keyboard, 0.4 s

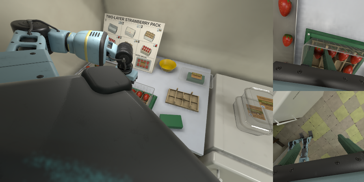R 426 326 -225, 0 100 0, 60 0 -80, 110. L -58 473 431, -4 100 3, 90 5 -43, 26. Base. Head 53 50. Camera 526, 0 76 65, 100 0 0

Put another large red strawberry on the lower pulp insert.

L> f12 z4
